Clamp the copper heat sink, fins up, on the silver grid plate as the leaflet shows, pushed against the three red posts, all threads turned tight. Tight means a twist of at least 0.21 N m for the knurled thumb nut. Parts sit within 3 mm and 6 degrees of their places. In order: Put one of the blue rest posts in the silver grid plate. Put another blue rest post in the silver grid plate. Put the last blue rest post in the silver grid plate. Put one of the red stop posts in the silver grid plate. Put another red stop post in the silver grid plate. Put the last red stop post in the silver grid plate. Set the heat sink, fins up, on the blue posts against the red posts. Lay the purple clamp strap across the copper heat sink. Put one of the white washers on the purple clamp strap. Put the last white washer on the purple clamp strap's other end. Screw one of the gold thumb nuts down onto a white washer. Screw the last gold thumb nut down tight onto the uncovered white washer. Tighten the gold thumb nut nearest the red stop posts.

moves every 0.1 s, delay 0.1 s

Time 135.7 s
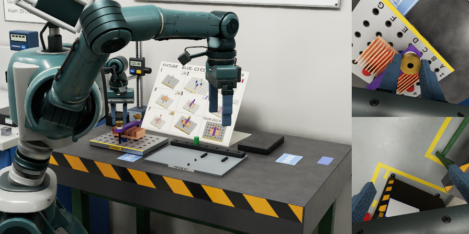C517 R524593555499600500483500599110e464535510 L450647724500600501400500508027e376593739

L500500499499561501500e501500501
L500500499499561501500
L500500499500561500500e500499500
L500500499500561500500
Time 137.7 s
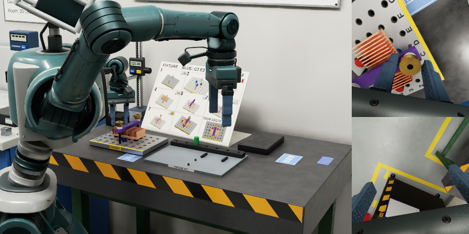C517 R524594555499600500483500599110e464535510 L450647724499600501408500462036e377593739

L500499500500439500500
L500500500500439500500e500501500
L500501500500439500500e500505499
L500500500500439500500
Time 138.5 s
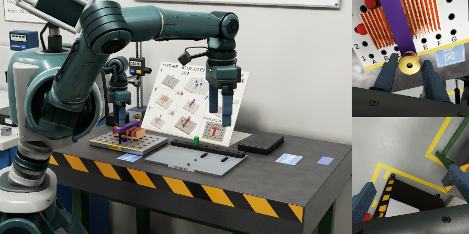C517 R524593555499600500483500599110e464535510 L450647724499600500566501425036e376595739

L500500500500439500500
L500500500500439500500
L500500500500439500500e500503499
L500500500501440501500
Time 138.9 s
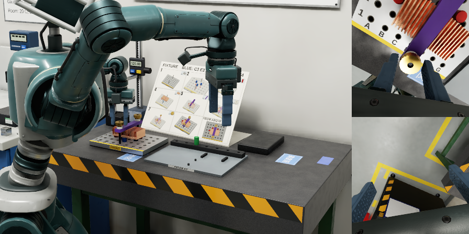C517 R524593555499600500483500599110e464535510 L450647724500600500600500494036e376596739

L500500500501439500500e501503500
L500500500500439500500
L500500500500443500500e500502500
L500500500500464500500
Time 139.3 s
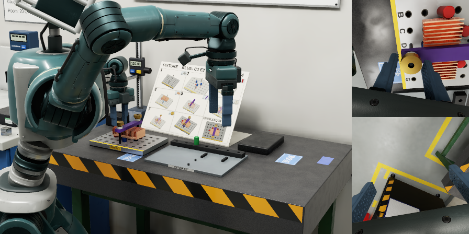C517 R524593555499600500483500599110e464535510 L450647724500600500567500574036e376597738

L500500500500487500500
hold
hold
L500500500500525500485
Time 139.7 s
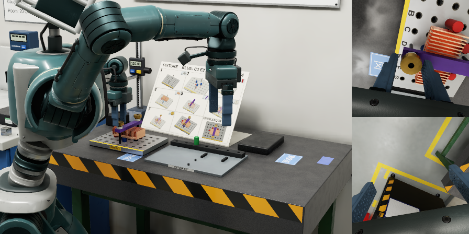C517 R524593555499600500483500599110e464535510 L450647724500600500550500587036e376597738

L500500500500550500500e500499500
L500500500500560500500
L500500499499561500500e500500500
L500500499499561500500
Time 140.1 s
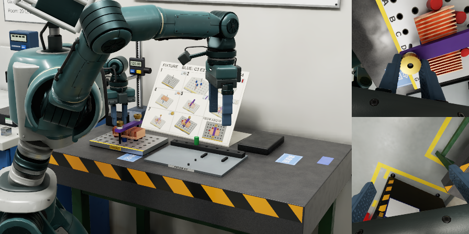C517 R524593555499600500483500599110e464535510 L450647724500600501594500535027e376596738

L500500499499561500492e501500500
L500500499500561500500
L500500499500560500500e501497501
L500500499499560500500
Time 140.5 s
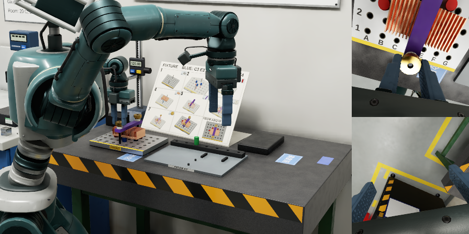C517 R524593555499600500483500599110e464535509 L450647724499600501586501449027e376596739

L500500499499561500500e501500500
L500500499499562500500
L500500499499561500500e501500500
L500500499499560500500
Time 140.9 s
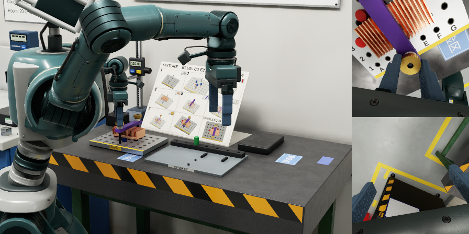C517 R524593555499600500483500599110e464535510 L450647724499600501514501401027e376595739

L500500499499561500500e501500500
L500500499499561500500
L500500499499561500500e501499500
L500500499499561501500
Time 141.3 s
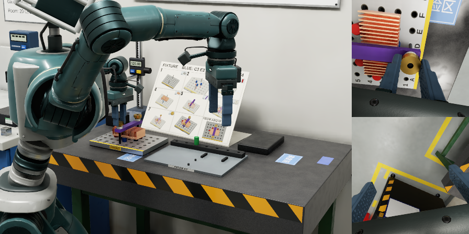C517 R524593555499600500483500599110e464535510 L450647724500600501431501427027e376594739

L500500499499561501500e501499501
L500500499499561501500
L500500499499561500500e500499500
L500500499499561500500
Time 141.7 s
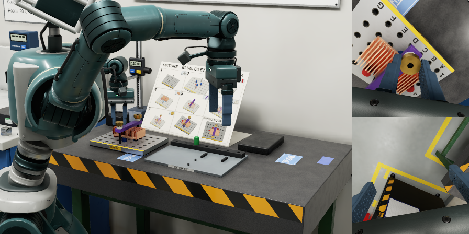C517 R524593555499600500483500599110e464535510 L450647724500600501400500509027e376593739

L500500499499560501500e500499501
L500500499499561501500
L500500499499561500500e501499500
L500500499500561500500
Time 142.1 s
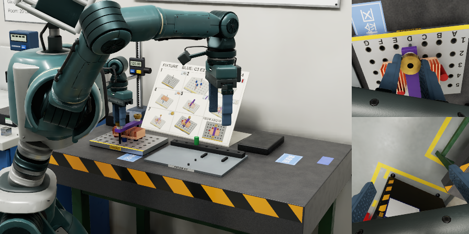C517 R524593555499600500483500599110e464535510 L450647724500600501454499589027e376592739

L500500499500557500500e500500500
L500500499499536500500
hold
L500500499500502500500
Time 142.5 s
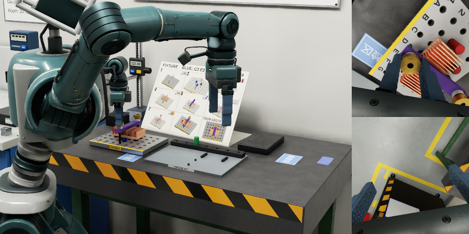C517 R524593555499600500483500599110e464536510 L450647724500600501507499600027e376592739

hold
hold
L500500499500475500510e500502500
L500500499500450500509
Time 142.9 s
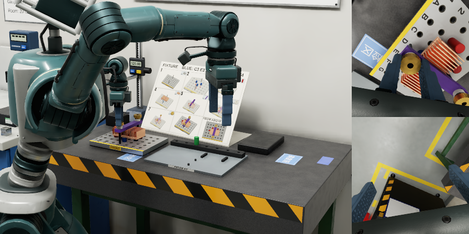C517 R524593555499600500483500599110e464536510 L450647724500600501504499600027e376592739

L500500500500439500500e500504499
L500500500500438500500
L500500500500439500500
L500501500500440500500e501502500
